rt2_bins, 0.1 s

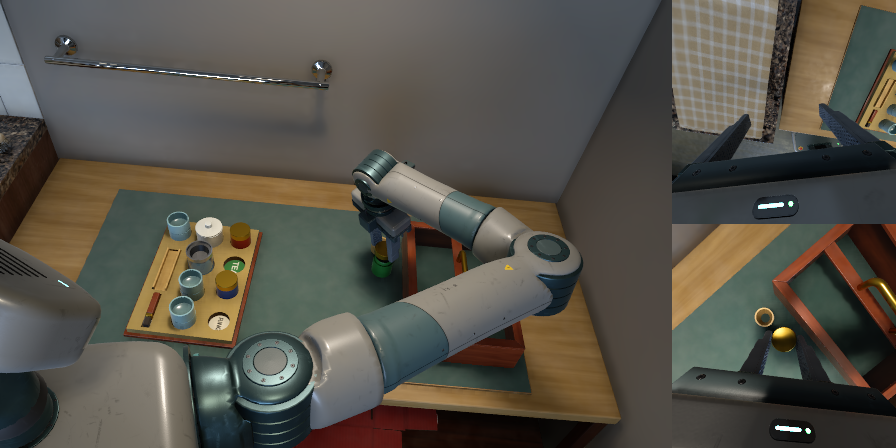R 498 -573 87, 10 -24 -97, -92 -38 0, 45. L 648 274 280, 0 0 -100, 0 -100 0, 128. Base. Camera -227 -185 1015, 64 -24 -73, -27 -96 8

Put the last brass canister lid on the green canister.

0 128 127 125 128 128 128 185 128 128 128 128 128 128 0 128 128 128
